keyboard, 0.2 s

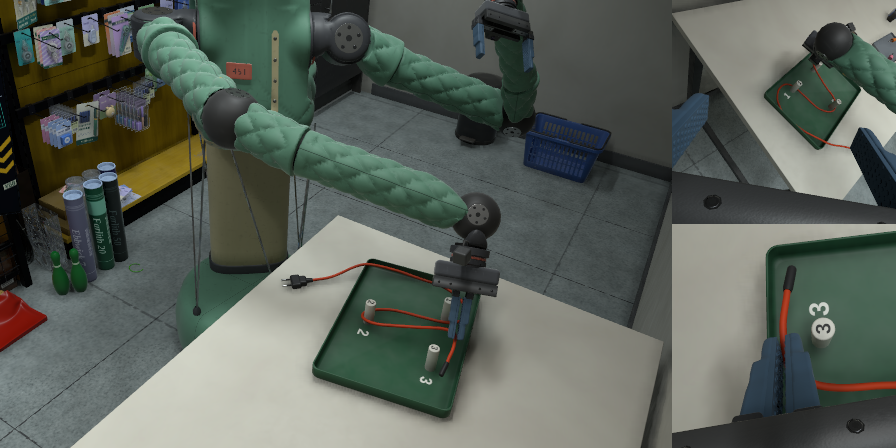R 269 767 813, -12 79 -60, -98 0 19, 5. L 389 432 1296, 0 58 -81, -95 -25 -18, 110. Camera 850, 4 56 83, 100 -7 0

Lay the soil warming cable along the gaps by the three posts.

R> f4 x5
